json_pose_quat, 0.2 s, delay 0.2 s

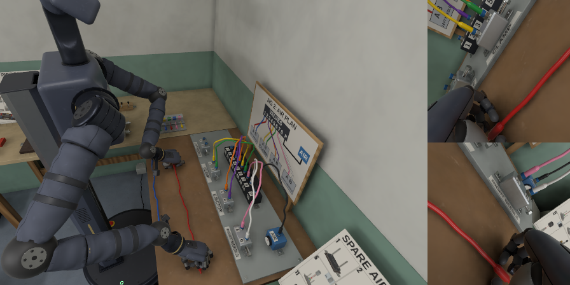R 239 -502 -2, -2 -34 -94, 98 -21 5, 10, tips 17 29 106, 18 65 108, 7 44 74, -10 40 66, -21 39 59. L 326 0 -2, 11 34 -94, -98 17 -5, 11, tips 17 -29 106, 18 -65 108, 6 -44 74, -10 -40 66, -21 -39 59. Base. Camera 97 -815 843, 38 68 -63, 89 -46 4
{"right": {"position": [0.239, -0.502, -0.002], "rotation": [0.129, 0.770, 0.613, -0.119], "gripper": 0.010, "thumb": [0.017, 0.029, 0.106], "index": [0.018, 0.065, 0.108], "middle": [0.007, 0.044, 0.074], "ring": [-0.010, 0.040, 0.066], "little": [-0.021, 0.039, 0.059]}, "left": {"position": [0.326, 0.000, -0.002], "rotation": [0.153, -0.638, 0.749, 0.095], "gripper": 0.011, "thumb": [0.017, -0.029, 0.106], "index": [0.018, -0.065, 0.108], "middle": [0.006, -0.044, 0.074], "ring": [-0.010, -0.040, 0.066], "little": [-0.021, -0.039, 0.059]}, "base": [0.000, 0.000, 0.000]}

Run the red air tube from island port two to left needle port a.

{"right": {"position": [0.239, -0.503, -0.003], "rotation": [0.128, 0.770, 0.613, -0.118], "gripper": 0.002, "thumb": [0.017, 0.034, 0.106], "index": [0.018, 0.059, 0.108], "middle": [0.007, 0.044, 0.073]}, "left": {"position": [0.326, 0.000, -0.003], "gripper": 0.003, "thumb": [0.017, -0.034, 0.106], "index": [0.018, -0.060, 0.108], "little": [-0.021, -0.038, 0.058]}}
